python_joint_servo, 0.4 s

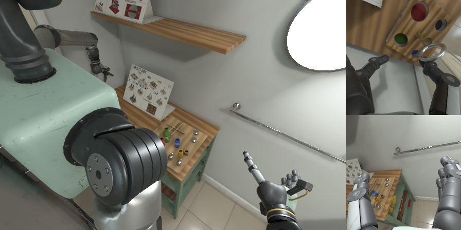R joints -30 25 67 125 -69 13 155, 409 -462 393, 91 35 -21, 30 -92 -25, 126, tips 0 -75 145, 23 74 147, 0 74 147, -23 74 147. L joints 95 66 -122 53 -68 18 100, 475 677 195, 0 0 -100, -94 -35 0, 57, tips 0 40 145, 23 -102 129, 0 -35 146, -23 -101 131. Torso joints 881. Base. Camera 4 -382 851, 58 45 -68, 64 -76 4
right.servo_j([-0.515, 0.430, 1.172, 2.182, -1.199, 0.231, 2.702])
right.gripper.move(0.126)
right.move_thumb(0.000, -0.075, 0.145)
right.move_index(0.023, 0.074, 0.147)
right.move_middle(0.000, 0.074, 0.147)
right.move_ring(-0.023, 0.074, 0.147)
left.servo_j([1.650, 1.160, -2.130, 0.920, -1.190, 0.317, 1.738])
left.gripper.move(0.057)
left.move_thumb(0.000, 0.040, 0.145)
left.move_index(0.023, -0.102, 0.129)
left.move_middle(0.000, -0.035, 0.146)
left.move_ring(-0.023, -0.101, 0.131)
torso.move(0.881)
base.move(0.000, 0.000, 0.000)

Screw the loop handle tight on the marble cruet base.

right.servo_j([-0.518, 0.427, 1.177, 2.184, -1.200, 0.236, 2.701])
left.servo_j([1.657, 1.182, -2.075, 1.068, -1.207, 0.227, 1.848])
left.gripper.move(0.054)
left.move_thumb(0.000, 0.036, 0.145)
left.move_index(0.023, -0.102, 0.130)
left.move_ring(-0.023, -0.103, 0.129)
